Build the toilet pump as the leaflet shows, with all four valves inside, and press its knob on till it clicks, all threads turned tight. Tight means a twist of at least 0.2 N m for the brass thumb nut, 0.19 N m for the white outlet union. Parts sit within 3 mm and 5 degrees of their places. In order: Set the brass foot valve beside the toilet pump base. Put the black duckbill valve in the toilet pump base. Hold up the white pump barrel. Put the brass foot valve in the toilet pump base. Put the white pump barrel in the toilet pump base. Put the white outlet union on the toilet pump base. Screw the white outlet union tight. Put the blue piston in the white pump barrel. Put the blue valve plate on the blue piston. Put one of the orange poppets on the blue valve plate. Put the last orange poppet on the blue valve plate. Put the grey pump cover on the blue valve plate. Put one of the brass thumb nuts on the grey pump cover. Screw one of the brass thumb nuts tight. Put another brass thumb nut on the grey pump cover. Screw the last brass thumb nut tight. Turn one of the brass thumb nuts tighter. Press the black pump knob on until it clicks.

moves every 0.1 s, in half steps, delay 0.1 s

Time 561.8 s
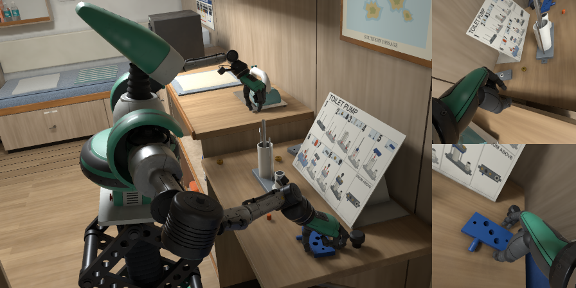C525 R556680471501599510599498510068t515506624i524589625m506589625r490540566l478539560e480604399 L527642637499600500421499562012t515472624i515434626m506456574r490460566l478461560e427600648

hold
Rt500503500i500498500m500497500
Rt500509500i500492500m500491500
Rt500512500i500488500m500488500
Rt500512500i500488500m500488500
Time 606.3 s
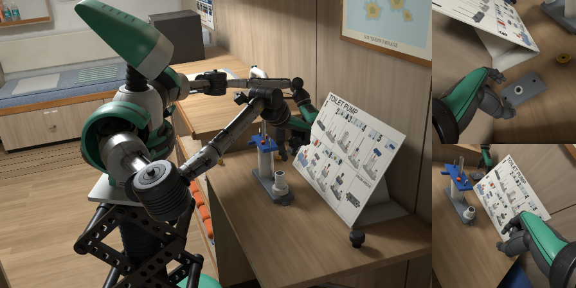C525 R539623498501600500571499570010t515529624i515565625m507543574r490540566l478539559e464600424 L579675623499600501456499590074t515498624i523409625m506408625r490460566l479461559e489616649

L498534500t500498500r500499500l501500500e498506498
L498526500t500497500
L500514500t500501500m500501500r500500501l500500501
hold
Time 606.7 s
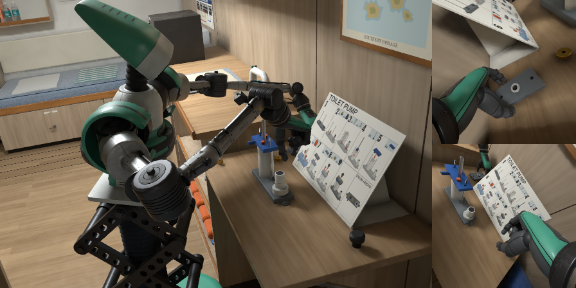C525 R539623498501600500571499570010t515529624i515565625m507543574r490540566l478539559e464600424 L578681623500600500455500590068t515494624i523412625m506411625r490459566l479461559e489617648

hold
hold
Lt500494500i500506500m500506500
Lt500489500i500512500m500511500
Lt500488500i500512500m501512500
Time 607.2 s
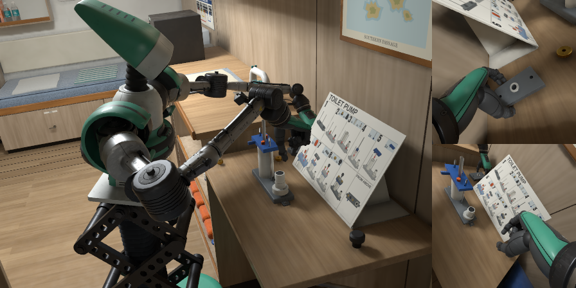C525 R539623498501600500571499570010t515529624i515565625m507543574r490540566l478539559e464600424 L578681623500600500456500590063t515492624i523415625m506414625r490460566l478461560e489617648

Lt500489500i500511500m501512500
Lt500496500i500502500m500501500
Lt501484498i499506499m499504498r500500497l501500498
Lt502472495i499510498m499508497
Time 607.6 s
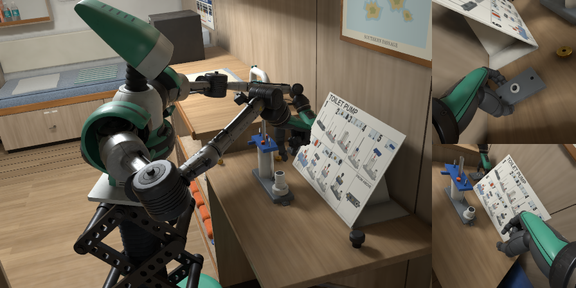C525 R539623498501600500571499570010t515529624i515565625m507543574r490540566l478539559e464600424 L578681623500600500456500590053t515489625i524421626m506421626r490460566l478461560e489617648

Lt502470494i499513498m500511497l501500497
L500500500t503470493i499516497m500515496r500500497l501500497
Li499517497
Lr499500497l500500498
Lr499500497l500500498
